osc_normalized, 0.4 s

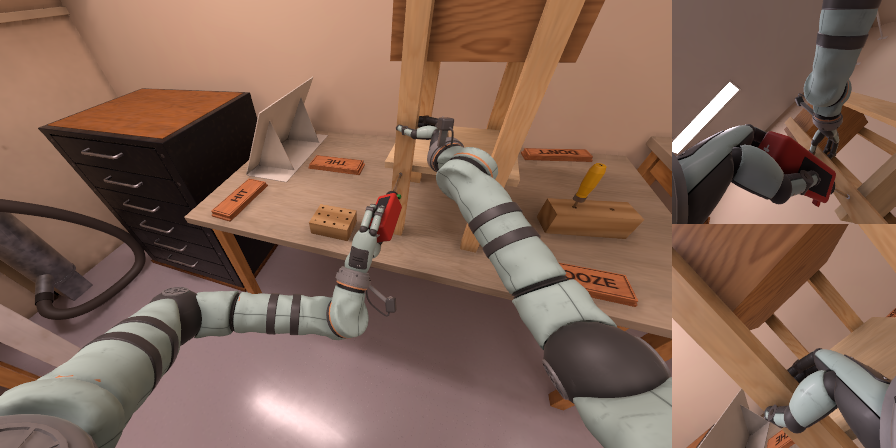R 768 109 1046, 39 92 0, 92 -39 0, 27, tips 11 20 104, 15 60 105, 2 60 105. L 582 121 931, 100 -5 3, 3 -1 -100, 30, tips 32 -16 103, 18 -62 105, 4 -56 103. Base. Head 21 31. Camera 193 35 1289, 66 31 -68, 35 -93 -8

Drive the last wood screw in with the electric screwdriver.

[0.000, 0.000, 0.000, 0.000, 0.000, 0.000, 0.69, 0.000, 0.000, 0.000, 0.000, 0.000, 0.000, 0.000, 0.000, 0.000, 0.005, -0.003, -0.005, 0.000, 0.000, 0.000, 0.62, 0.000, 0.000, 0.000, 0.000, 0.000, 0.000, 0.000, 0.000, 0.000, 0.000, 0.000, 0.000, 0.000, 0.000]
